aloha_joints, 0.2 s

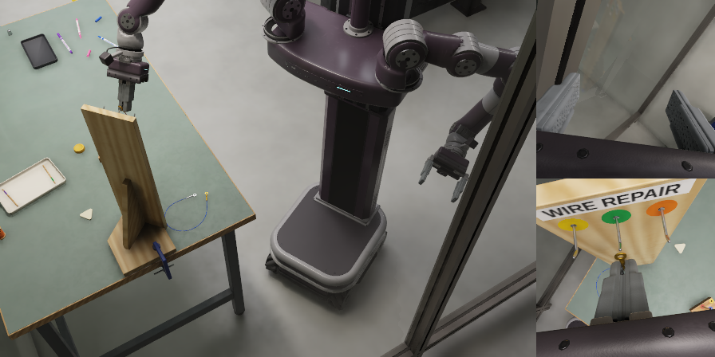R joints 29 26 15 91 -131 -31 -82, 555 -366 455, 55 14 -82, 24 -97 0, 3. L joints 122 102 -8 111 -113 -75 173, 160 404 197, 99 11 -7, 12 -95 27, 94. Torso joints 930. Base. Camera 1260 586 1575, -50 -35 -79, -55 83 -3
[2.138, 1.784, -0.137, 1.936, -1.965, -1.315, 3.012, 1.00, 0.512, 0.462, 0.254, 1.580, -2.289, -0.548, -1.435, 0.03, 0.930, 0.000, 0.000, 0.000]

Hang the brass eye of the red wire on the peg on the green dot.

[2.137, 1.784, -0.137, 1.936, -1.964, -1.315, 3.012, 1.00, 0.507, 0.472, 0.253, 1.572, -2.288, -0.543, -1.432, 0.00, 0.930, 0.000, 0.000, 0.000]
